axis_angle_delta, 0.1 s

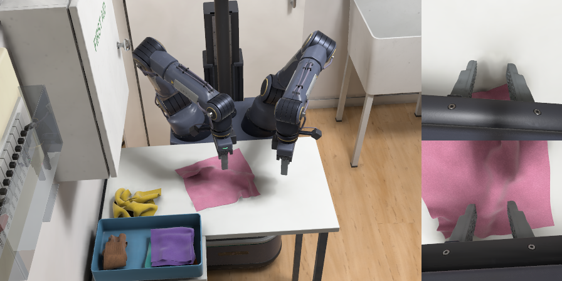R 439 -30 952, 0 0 -100, -99 -16 -1, 41. L 501 167 973, 0 0 -100, 96 -28 0, 40. Base. Camera 1709 -53 2169, -75 -1 -66, 3 100 -5

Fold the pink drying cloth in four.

right position: -0.9 -0.7 0.0; rotation: 0.00 0.01 -1.00 8.0
left position: 0.6 -1.1 -0.2; rotation: 0.00 0.01 -1.00 6.0
base: 0.0 0.0 0.0
